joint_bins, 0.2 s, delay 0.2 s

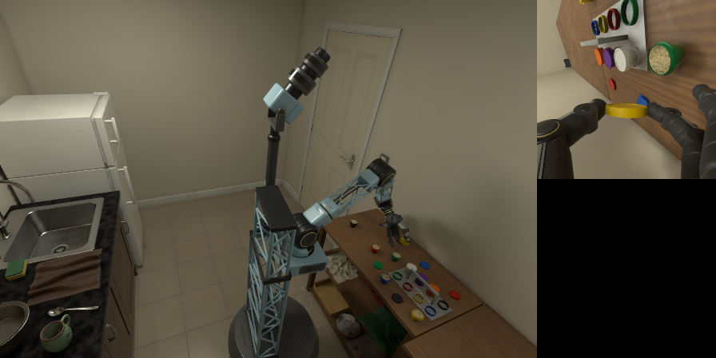R joints -10 55 17 90 -73 79 -21, 793 33 134, 17 -83 -54, 12 56 -82, 51, tips 0 -38 176, 30 94 176, 0 36 178, -30 95 176. Torso joints 532. Base. Camera -406 -870 1261, 25 81 -53, 96 -25 7

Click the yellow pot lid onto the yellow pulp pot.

129 131 132 122 127 132 86 60 128 128 128 128 128 128 128 128 128 128 128 128 128 128 128 128
